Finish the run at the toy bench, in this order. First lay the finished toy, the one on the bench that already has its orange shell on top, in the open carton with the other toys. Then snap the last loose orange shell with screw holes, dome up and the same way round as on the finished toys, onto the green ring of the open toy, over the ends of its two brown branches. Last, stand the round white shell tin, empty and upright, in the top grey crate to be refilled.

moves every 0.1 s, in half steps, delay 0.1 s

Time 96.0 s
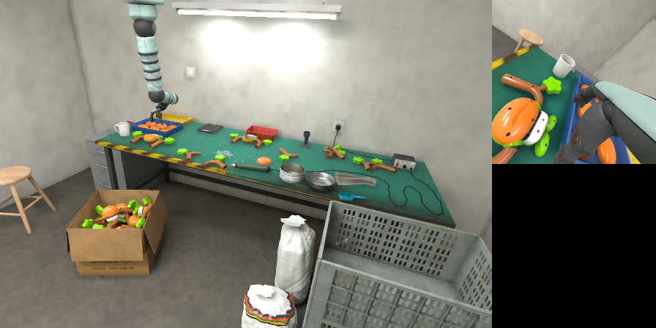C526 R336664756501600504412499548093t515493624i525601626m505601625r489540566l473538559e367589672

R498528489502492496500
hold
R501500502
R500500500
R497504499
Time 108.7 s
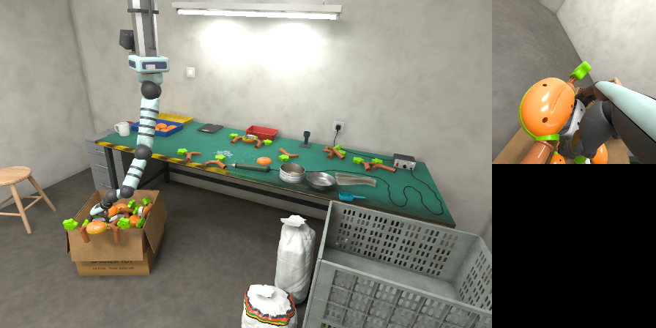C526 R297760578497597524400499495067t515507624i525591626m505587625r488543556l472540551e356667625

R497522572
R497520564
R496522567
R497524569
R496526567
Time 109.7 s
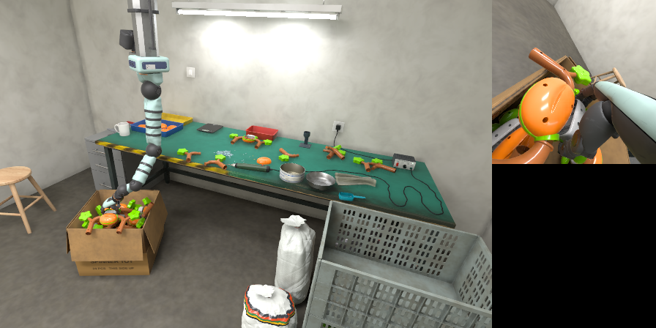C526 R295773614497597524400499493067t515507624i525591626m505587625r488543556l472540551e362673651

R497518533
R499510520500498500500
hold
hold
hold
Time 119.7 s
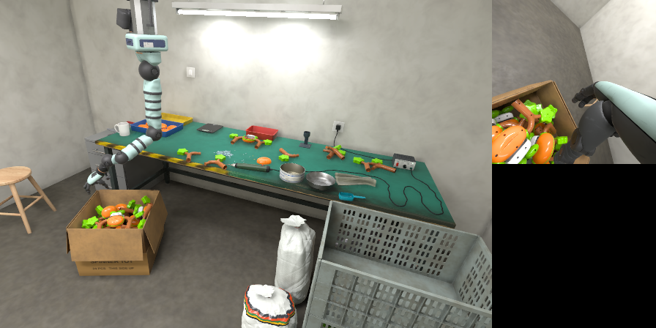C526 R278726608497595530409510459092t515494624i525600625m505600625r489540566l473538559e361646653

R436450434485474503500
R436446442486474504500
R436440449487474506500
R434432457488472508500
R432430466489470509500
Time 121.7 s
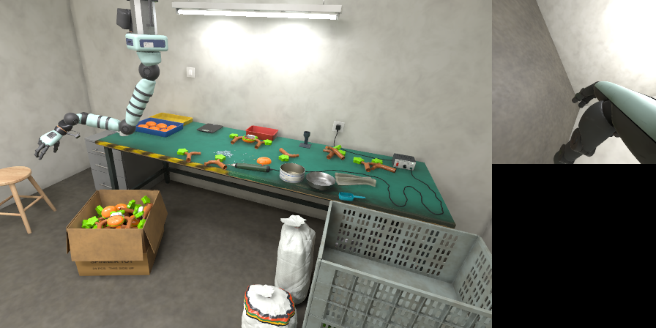C526 R226665603449586504480492402092t515494624i525600625m505600625r489540566l473538559e323636653

hold
Rm500499500
Rt500498500i500501500m500485499
Rt500496499i500503500m500459484
Rt500495499i500504500m500448461
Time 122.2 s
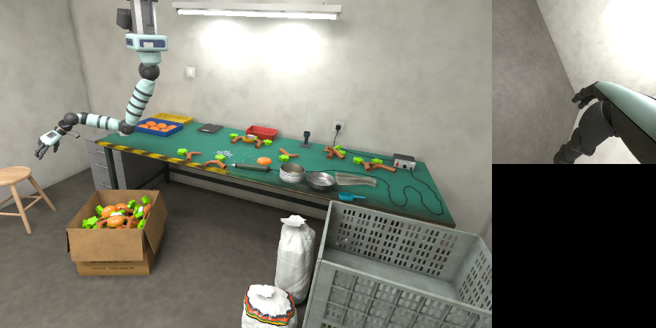C526 R226665603449586504480492402085t515492624i526602625m505581622r489540566l473538559e323636653

Rm500463455
Rm500485467
hold
Rm500499495
hold
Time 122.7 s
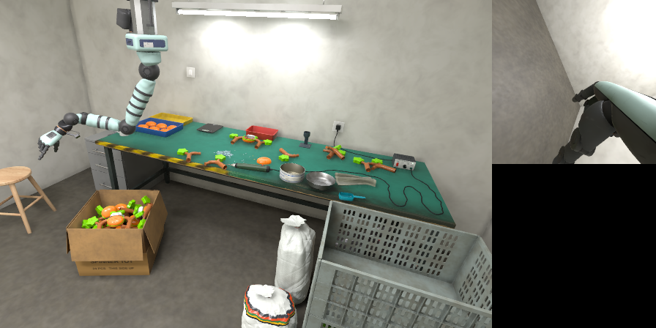C526 R226665603449586504480492402070t515488623i526603625m505544576r489540566l473538559e323636653

hold
Rt500496499i501506498
Rt500492497
Ri501507497
Ri501506497
hold
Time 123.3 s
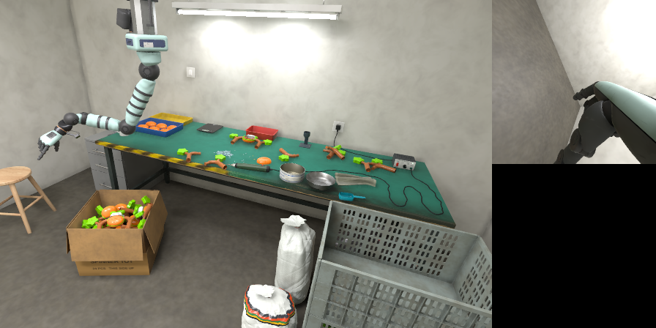C526 R226665603449586504480492402080t515481620i526608623m505543574r489540566l473538559e323636653

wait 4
B497498498
B490492492
B479485484
B468478475
B459473469
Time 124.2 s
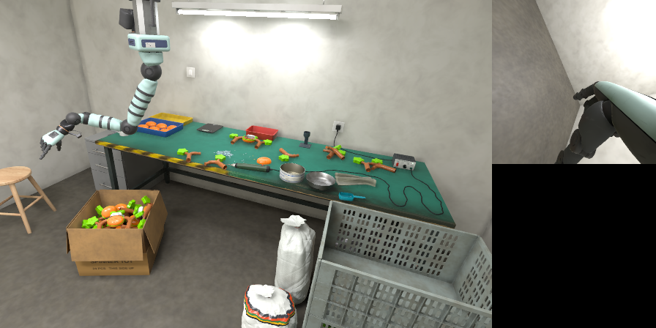C526 R229664605450586505477492403081t514480620i526609623m505543574r489540566l473538559e328636653

B452470464
B449467462
B450465461
B453466463
B458470467
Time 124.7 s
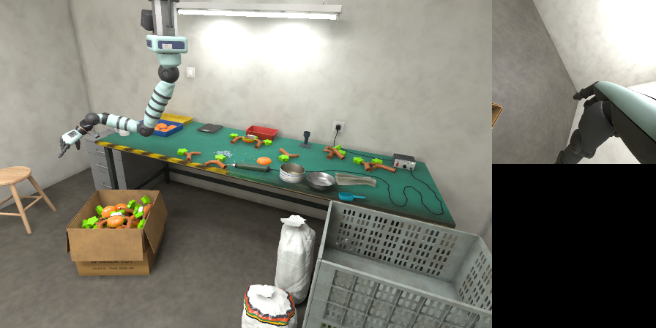C526 R255665614451586512463492407081t514480620i526609623m505543574r489540566l473538559e363636646

B465475472
B474481479
B485489488
B494495495
B495493494
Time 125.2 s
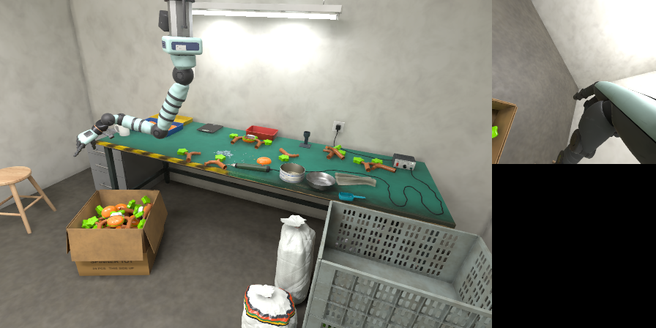C526 R270665618452586516456492411081t515480620i526609623m505543574r489540566l473538559e377636642

B488484487
B478473478
B470464470
B464458465
B461455462
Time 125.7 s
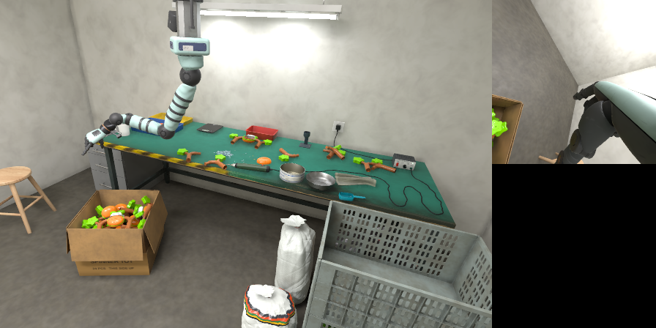C526 R282665624453586519450492414081t515480620i526609623m505543574r489540566l473538559e390636641

B460454461
B461454462
B465458465
B470464470
B477472476
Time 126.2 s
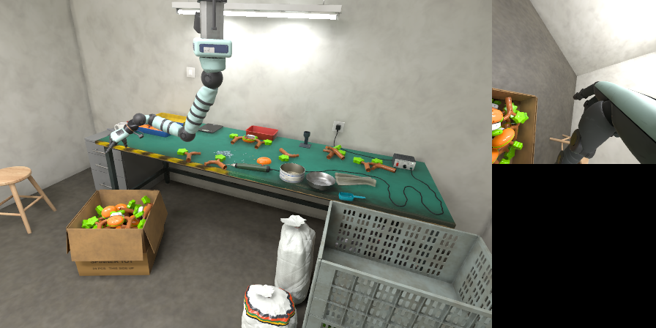C526 R315665633457586526437492422081t515480620i526609623m505543574r489540566l473538559e427636633

B485481484
R497498501 B493491492
B497494495
B495487491
B489474482
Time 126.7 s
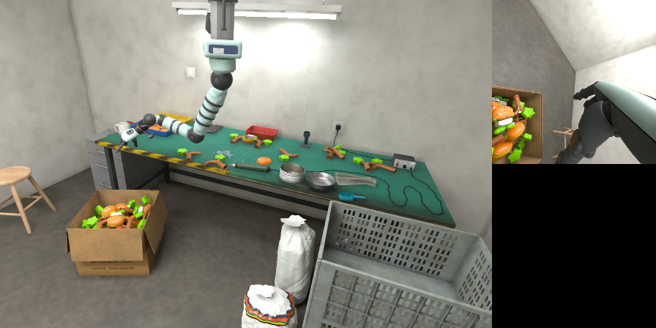C526 R324664635458586528434492425081t514480620i526609623m505543574r489540566l473538559e434636631

B482461473
B477452467
B474447463
B473445461
B474445461
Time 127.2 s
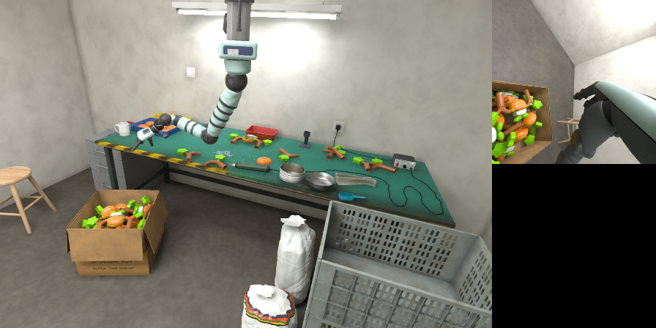C526 R350665644461586532427492433081t514480620i526609623m505543574r489540566l473538559e458636628

B476448464
B479454468
B483463474
B487474481
B493486489
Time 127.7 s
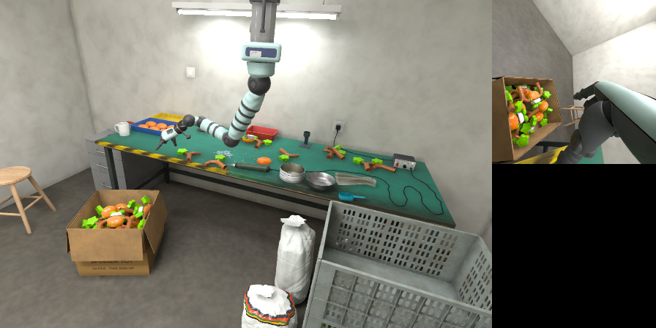C526 R383665650466586537418492443081t514480620i526609623m505543574r489540566l473538559e488636620

B498493495
B499489493
B497477485
B494463476
B491452469
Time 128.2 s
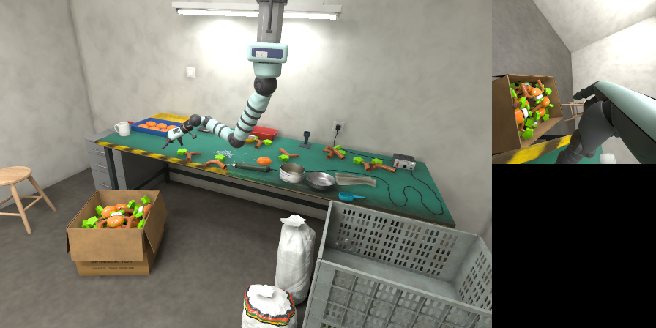C526 R396664654468586539416492447082t514480620i526610623m505543574r489540566l473538559e502636618

B489445464
B488441462
B488440461
B489442462
B491448466
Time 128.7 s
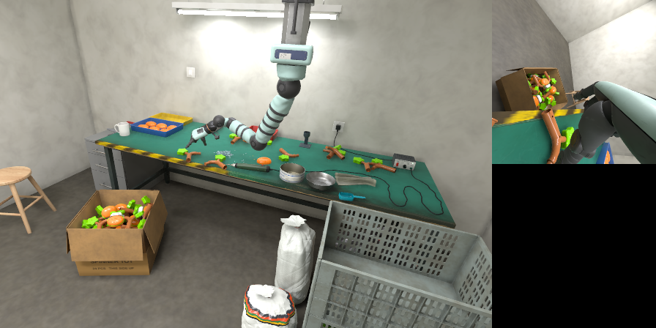C526 R436665661473586543409492459082t514480620i526610623m505543574r489540566l473538559e537636610

B493457472
B494467479
B496480486
B499492494
B501492494
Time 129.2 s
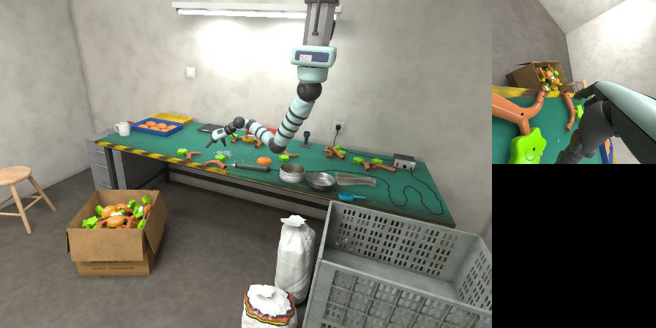C526 R461665662477586545406492467082t515480620i526610623m505543574r489540566l473538559e553636605

B502481488
B503466479
B504454471
B504446465
B504440461
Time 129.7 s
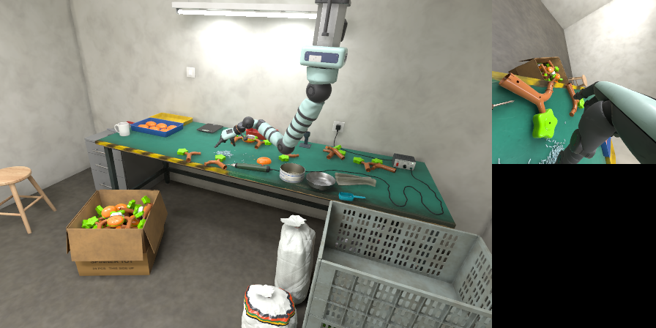C526 R482664667481586547404492474082t514480620i526610623m505543574r489540566l473538559e575636602

B504438460
B504440461
B504445464
B504453469
B503463476
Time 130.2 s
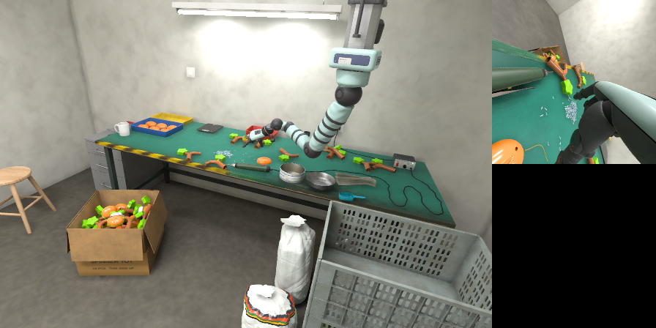C526 R524665669487586549401492487082t514480620i526610623m505543574r489540566l473538559e603636594

B502476484
B501490493
hold
hold
Ri500503499
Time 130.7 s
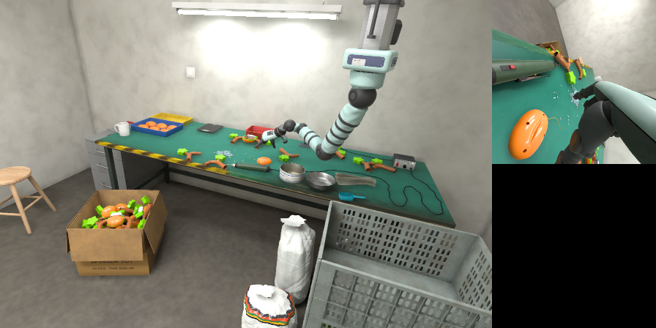C526 R540665669489586550401492492082t514480620i526610623m505543574r489540566l473538559e616636589

hold
hold
R506534505
R509568510
R511574509
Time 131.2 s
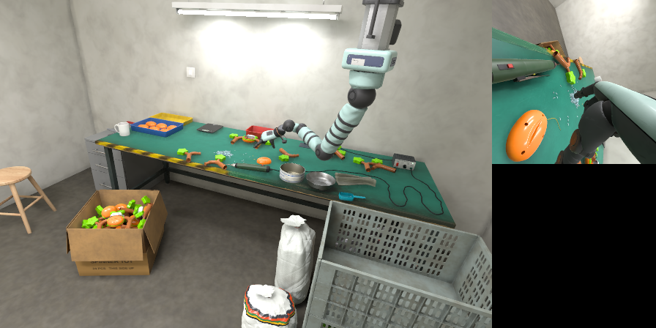C526 R541670670489586549401492492083t514480620i527613621m505543574r489540566l473538559e616637588

R509556510
R506530506
R502510501499500498500
hold
hold
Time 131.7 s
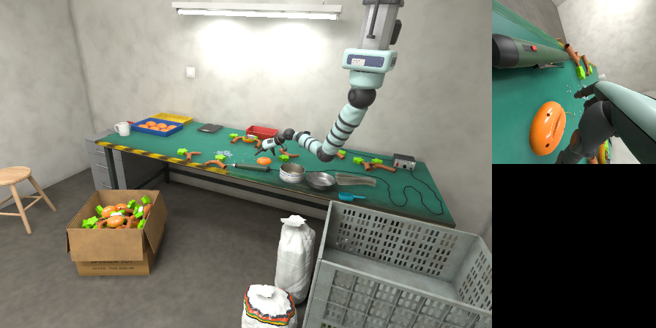C526 R542680671490586549401493492083t515480620i527613621m505543574r489540566l473538559e617638587

hold
hold
R498500501
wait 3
R500518500
R499538498
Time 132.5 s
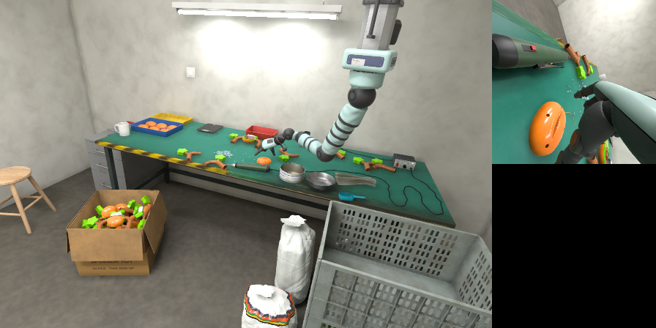C526 R542680672490586549401493492083t514480620i527613621m505543574r489540566l473538559e617638587

R499546498502502499500
R500542500
R500534500500500500500
R500524500
R500512500
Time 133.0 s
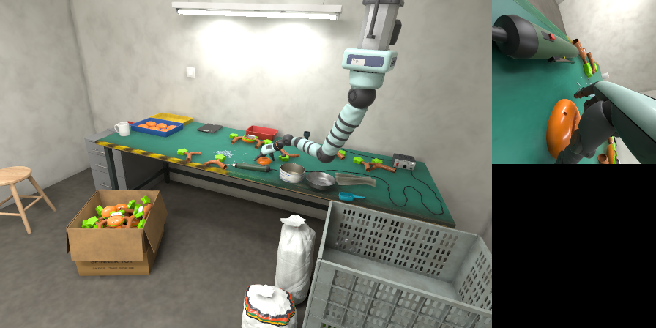C526 R542690671491586550400493493083t515480620i527613621m505543574r489540566l473538559e617638585

hold
hold
Rt500501500
R500502500
R500504500
R500504500t500501501
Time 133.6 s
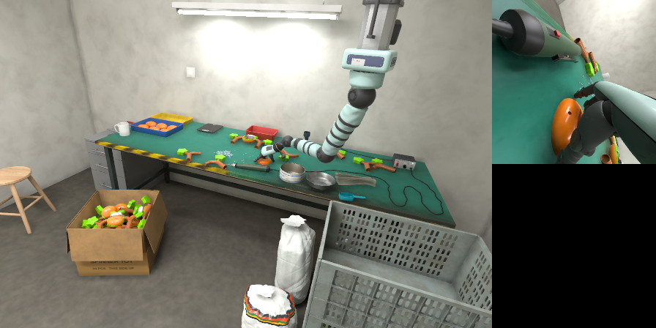C526 R542692671491586550400493493083t514481620i527613621m505543574r489540566l473538559e616638585

hold
hold
Rt502509504i499490504
Rt502512504i499487504
Rt502515504i499485503
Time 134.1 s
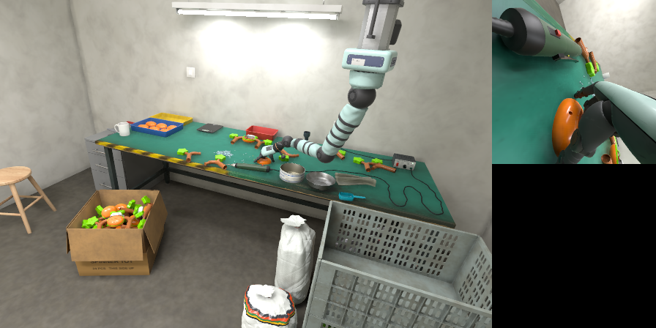C526 R542692671491586550400494493082t513481620i527611622m505543574r489540566l473538559e616638585

R500504500t501516503i498486502
Rt501516503i498485502
Rt501504502i499492502
Rt502506504i499487503m500500498r500500499l500500499
Rt503506504i499485503m500500497r500500497l500500498
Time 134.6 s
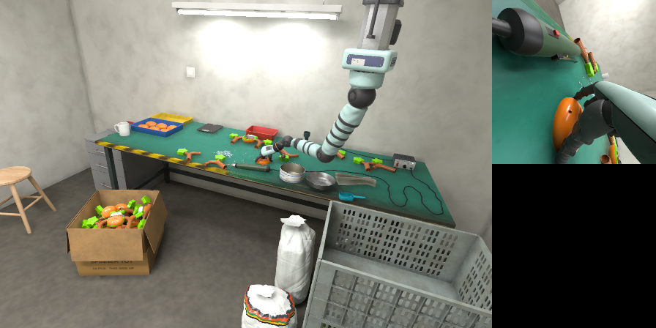C526 R542692671490586550401493493067t513492622i526603624m505543574r489540566l473538559e616638585

Rt503508503i499486503m500500497l500500497
Ri499488502m500500497r500500497
Rm500500497r500501498l500500498
hold
Ri499490502m500500497r500501498l500501498
hold
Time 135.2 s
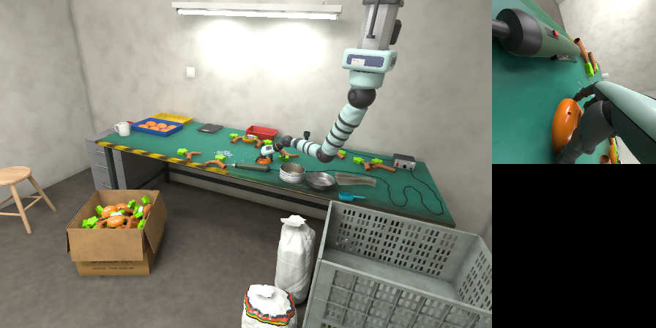C526 R541691671490586550400493493067t513490624i525600625m505544568r489541561l473538555e616638585

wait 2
R504506501
R504502499
R504496499t502510503i499488502
R502490499t502512503i499487502m500501499r500501499l500501499
R501480502
R499462502t501514503i499486502m500501498r500501498l500501498
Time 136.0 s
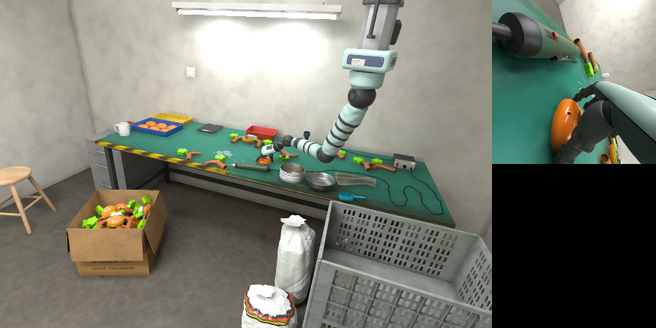C526 R542690671491586549400493493067t514490624i525599625m505544566r488542559l473539554e617638585

R497444505
R491430513t500514503m500500497r500501497l500501498
R483424526498500501500
R471426549492504500500
R460434567483508499500
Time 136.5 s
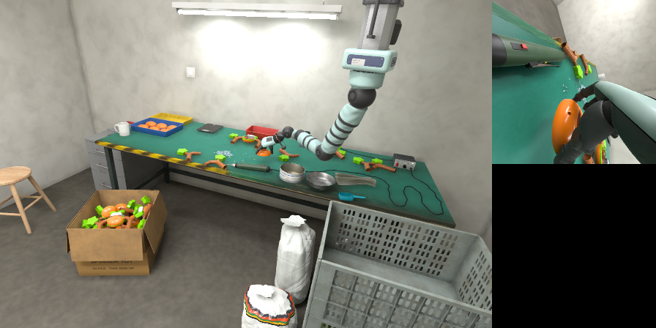C526 R540673675491587549400493493066t513491624i525599625m505545563r488543556l472540551e613633594

R452444577480508498500
R454456575483508499500
R460468567485506498500
R466476554489504499500
R480484531494502500500
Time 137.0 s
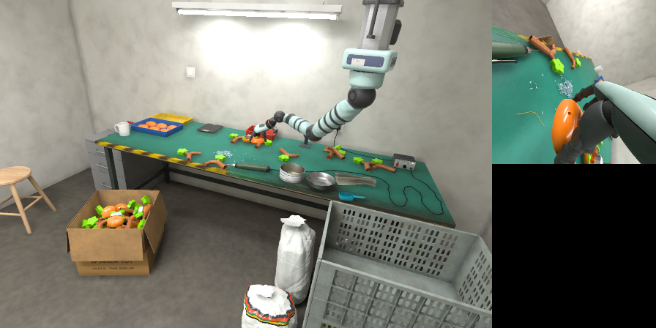C526 R528661694495594535400494501066t513491624i525599625m505545563r488543556l472541551e602611618

hold
R501502498
hold
B500501500
Rt502513503 B498505496
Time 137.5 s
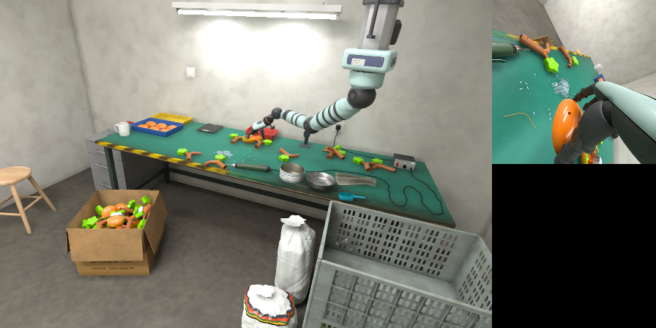C526 R526659697495594533400494502066t513491624i525599625m505545563r488543556l472541551e601609619

B493513489
B489523482
B485533475
B481541468
B478547463
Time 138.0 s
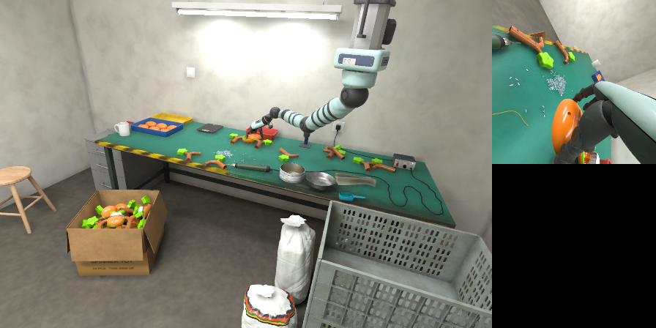C526 R524660705497594533401494508066t513491624i525599625m505545563r488543556l472541551e591609624

B477552458
B475557455
B474560453
B473561452
B473560452
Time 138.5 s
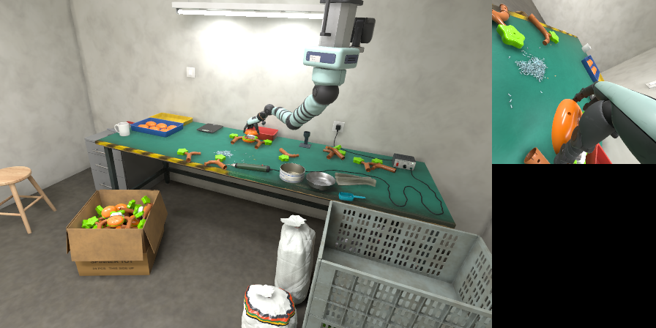C526 R518660726502594533403494523066t513491624i525599625m505545563r488543556l472541551e575609635

B474558453
B476555456
R503500500 B478550460
B480544466
B483536471
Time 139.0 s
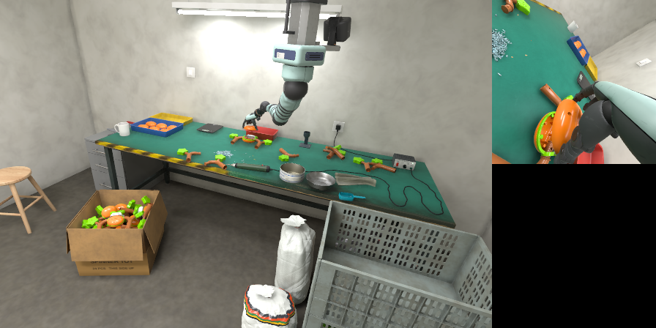C526 R517659751508594533408494539066t513491624i525599625m505545563r488543556l472541551e557609652

B487528478
B492519485
B496509492
hold
hold
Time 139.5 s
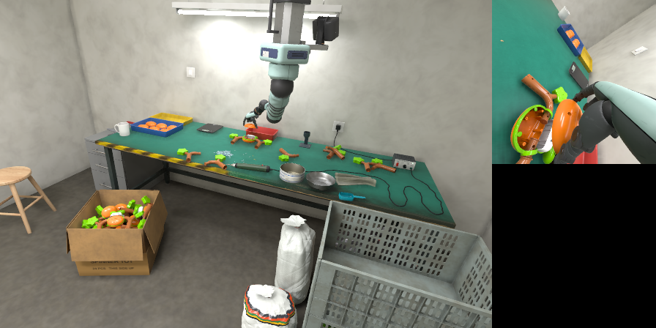C526 R518659763510594532412494546066t513491624i525599625m505545563r488543556l472541551e551609660

hold
hold
hold
R499504499
R496530496504500504500
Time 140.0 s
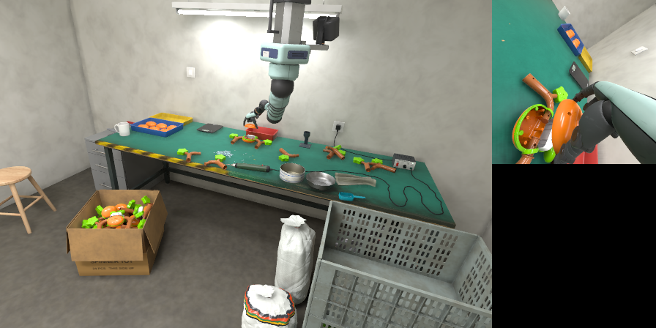C526 R518660762510594532412494546066t513491624i525599625m505545563r488543556l472541551e551609659

R493556493508498506500
R495564489507498504500
R493556493
R494544494503500503500
R497534494501500501500
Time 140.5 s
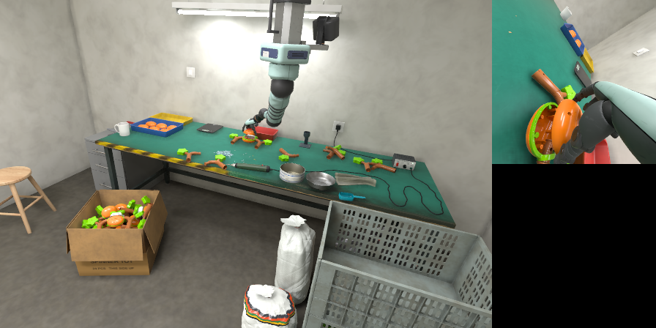C526 R516674760506593536411488545066t513491624i525599625m505545563r488543556l472541551e550614656

R500520497
hold
Rt501512503i499485502
Rt501506501
Rt500499500i500501500r500500501
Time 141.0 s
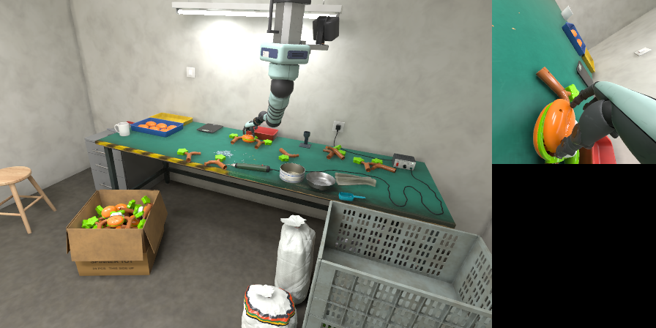C526 R516677760506593536411488545046t515504627i524586627m505545563r488543556l472541551e550614656

Rt500500499i500500499m500500501l500499501
Rt500501500i500498500
Rt500503500i500496500l500499500
Rt500504500i500495500m500500499r500500499l500500499
Rl500501499
Rt500503499
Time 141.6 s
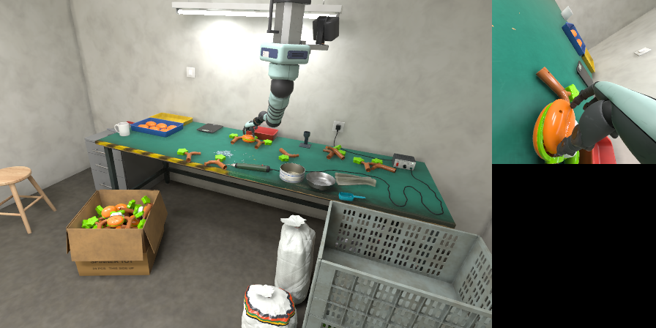C526 R516677760506593536411488545043t515507627i524584627m505545563r488543556l472540551e550614656

Rt499492499i500504500
Rt499487498i500500501
Rt499487498i501506500
Rt499488497i501506499
Rt499491498i501506500
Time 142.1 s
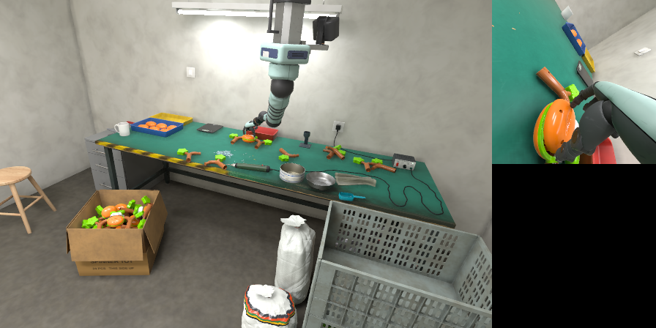C526 R516677760506593536412488545056t514496625i524588627m505545563r488543556l472540551e550614656

Ri500506499
Rt499495499i500506499
Rt499493497i501506499
Ri500506499
Ri501506498
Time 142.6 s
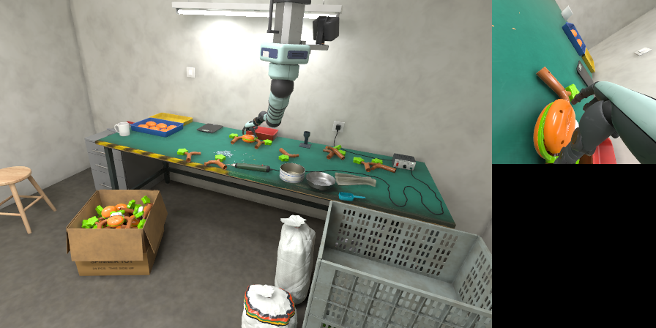C526 R516677760506593536411489545073t512484621i525599626m505545563r488543556l472540551e550614656

Ri501506498
Rt500498500
Ri500501500
Rt500499500i500501500
hold
